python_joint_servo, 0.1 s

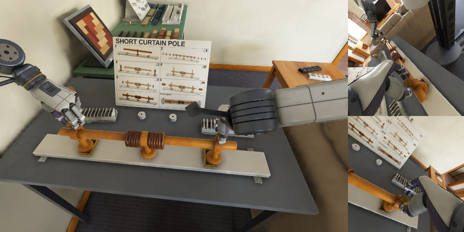R joints 110 37 -110 133 60 -81 105, 451 -100 156, -1 -1 -100, 100 -8 -1, 30, tips 15 24 125, 24 69 125, 6 69 125, -9 39 64, -21 38 57. L joints 75 75 -71 94 123 -90 -82, 450 369 156, 0 1 -100, 20 98 1, 30, tips 15 -24 124, 24 -69 126, 6 -70 126, -10 -40 64, -21 -39 57. Torso joints 627. Base. Camera 129 8 560, 69 7 -72, 10 -100 0
right.servo_j([1.916, 0.645, -1.915, 2.317, 1.048, -1.419, 1.826])
right.gripper.move(0.030)
right.move_thumb(0.015, 0.024, 0.125)
right.move_index(0.024, 0.069, 0.125)
right.move_middle(0.006, 0.069, 0.125)
right.move_ring(-0.009, 0.039, 0.064)
right.move_little(-0.021, 0.038, 0.057)
left.servo_j([1.311, 1.302, -1.241, 1.637, 2.140, -1.569, -1.426])
left.gripper.move(0.030)
left.move_thumb(0.015, -0.024, 0.124)
left.move_index(0.024, -0.069, 0.126)
left.move_middle(0.006, -0.070, 0.126)
left.move_ring(-0.010, -0.040, 0.064)
left.move_little(-0.021, -0.039, 0.057)
torso.move(0.627)
base.move(0.000, 0.000, 0.000)

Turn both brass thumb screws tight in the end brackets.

right.servo_j([1.940, 0.828, -1.964, 2.316, 1.059, -1.022, 1.232])
right.move_ring(-0.010, 0.039, 0.066)
right.move_little(-0.021, 0.039, 0.058)
left.servo_j([1.276, 1.470, -1.241, 1.822, 2.074, -1.220, -0.990])
left.move_thumb(0.014, -0.025, 0.124)
left.move_ring(-0.010, -0.040, 0.066)
left.move_little(-0.021, -0.039, 0.058)
